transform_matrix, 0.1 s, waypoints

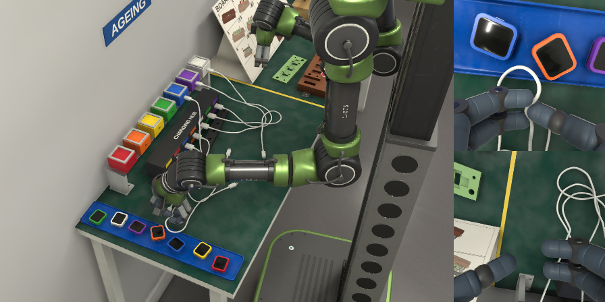R 338 -288 157, 8 1 -100, -15 99 0, 23, tips 0 -21 129, 12 19 130, -12 19 130. L 441 295 37, 0 0 -100, 99 -13 0, 0, tips 0 6 130, 12 -5 131, -12 -5 131. Base. Camera 36 1174 1292, 19 -67 -72, -96 -27 0
right matrix: -0.985 -0.152 0.078 0.338 -0.151 0.988 0.014 -0.288 -0.079 0.002 -0.997 0.157; gripper: 0.023; thumb: 0.000 -0.021 0.129; index: 0.012 0.019 0.130; middle: -0.012 0.019 0.130
left matrix: 0.132 0.991 -0.002 0.441 0.991 -0.132 0.003 0.295 0.003 -0.002 -1.000 0.037; gripper: 0.000; thumb: 0.000 0.006 0.130; index: 0.012 -0.005 0.131; middle: -0.012 -0.005 0.131
base: 0.000 0.000 0.000

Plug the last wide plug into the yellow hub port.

right matrix: -0.987 -0.142 0.077 0.338 -0.141 0.990 0.013 -0.288 -0.078 0.002 -0.997 0.157; thumb: 0.000 -0.021 0.130
left matrix: 0.131 0.991 -0.002 0.449 0.991 -0.131 0.003 0.316 0.003 -0.002 -1.000 0.049; thumb: 0.000 0.001 0.126; index: 0.012 -0.001 0.129; middle: -0.012 0.000 0.128
base: 0.001 0.000 0.000
